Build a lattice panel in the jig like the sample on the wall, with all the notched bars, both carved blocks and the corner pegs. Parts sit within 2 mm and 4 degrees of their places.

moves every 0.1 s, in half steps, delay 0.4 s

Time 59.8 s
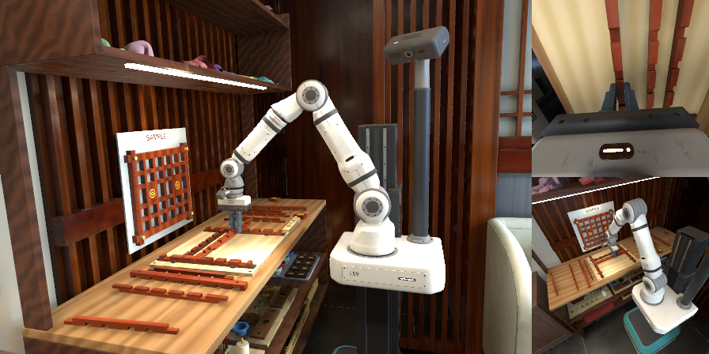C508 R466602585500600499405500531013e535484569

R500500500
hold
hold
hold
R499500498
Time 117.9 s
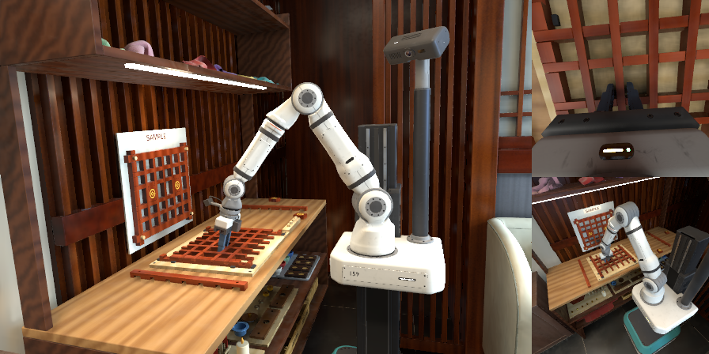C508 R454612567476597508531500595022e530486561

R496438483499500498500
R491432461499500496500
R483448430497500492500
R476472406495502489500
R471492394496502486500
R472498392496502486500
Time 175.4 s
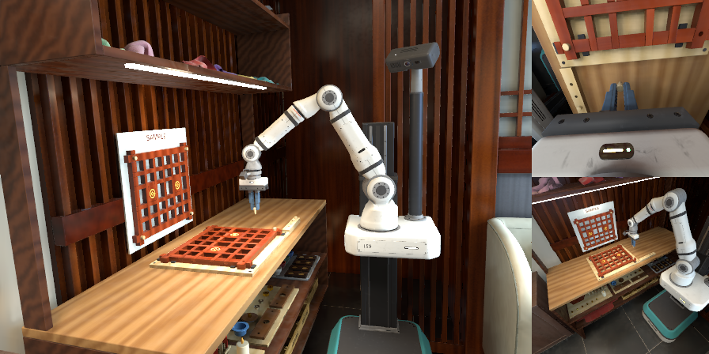C508 R475593635501600500405501531012e554486627

R395508490
R411518492
R429528494
R459534496
R484534498
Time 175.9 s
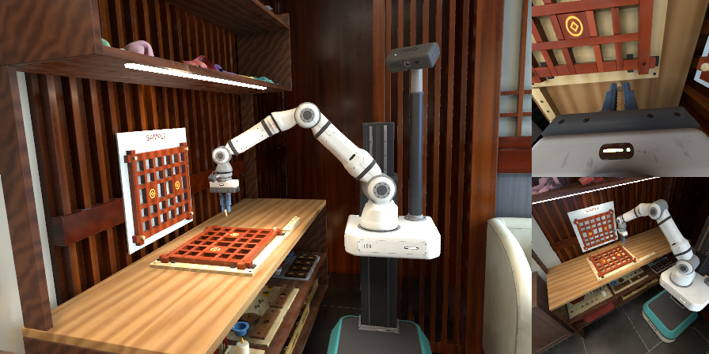C508 R446593632501600500405501531012e533503627

R498522501
R500510500
hold
R500500500
hold
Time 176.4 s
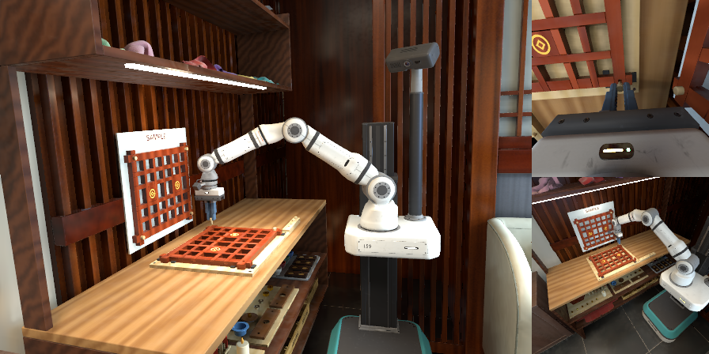C508 R436601631500600500405500531012e524513627

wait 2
R501502502
R502504503
R501508502
R500510500
R500514500
R500516500
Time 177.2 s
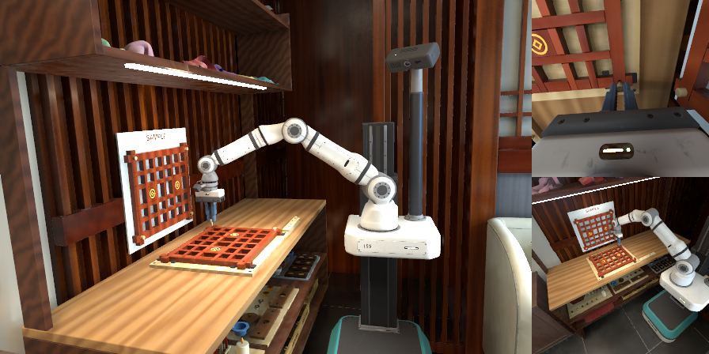C508 R436602631500600500405500531012e524513627

R500518500
R500518500
R500514500
R500510500
hold
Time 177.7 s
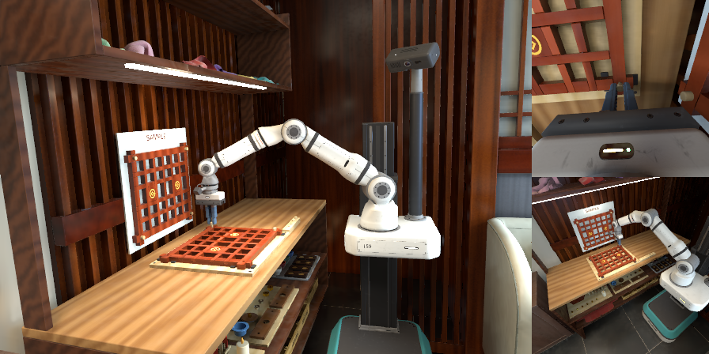C508 R436606631500600500405500531012e523514627

hold
R500502500500500500511
hold
hold
hold
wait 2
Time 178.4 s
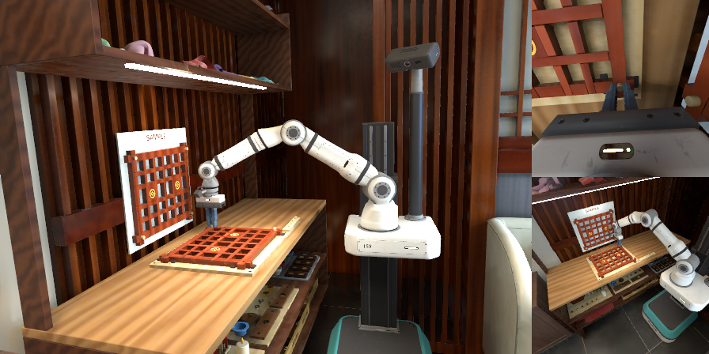C508 R436607631500600500405500531012e523515627

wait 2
R503480501
R511462502
R538450506
R566454514
R591468519
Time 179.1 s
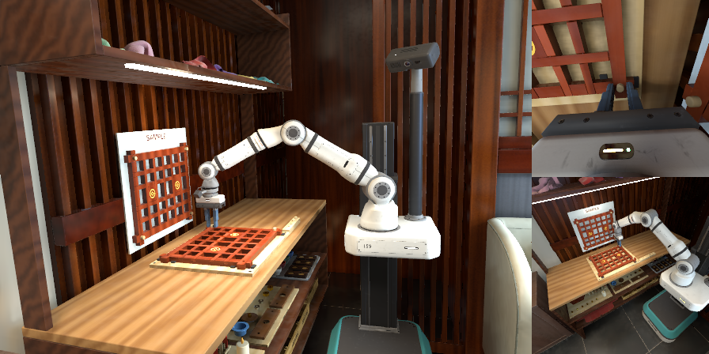C508 R436607631500600500405500531023e523514627

R604486520
R607496521
R607498521
R607498521
R609500519
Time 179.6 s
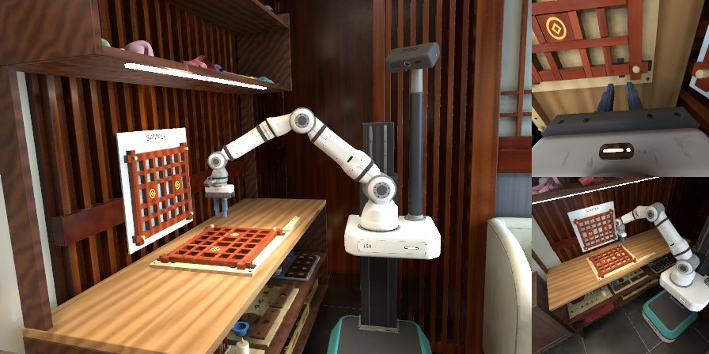C508 R452598635500600500405500531023e538498628

R607500521
R607500521
R607498521
R607498521
R604500520
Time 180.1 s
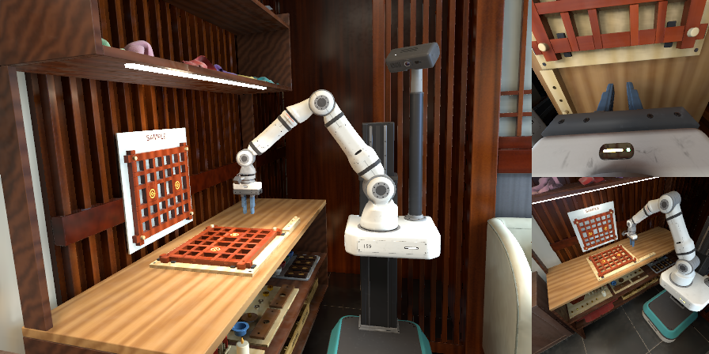C508 R480597640499600500405500531023e558484630

R600506518
R590516517
R575526515
R544534509
R518536502
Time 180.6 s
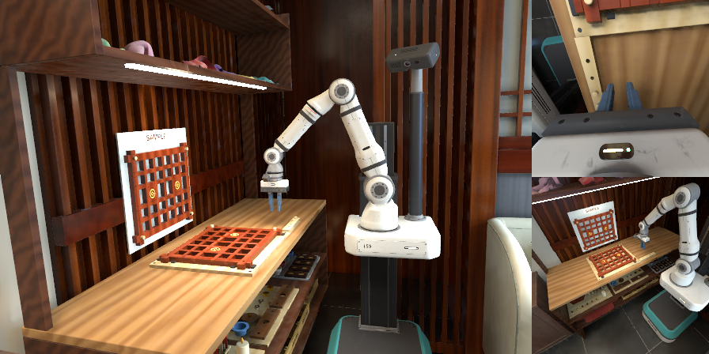C508 R508597646499600500405500531023e577476629

R503524501
R500508500
hold
hold
hold
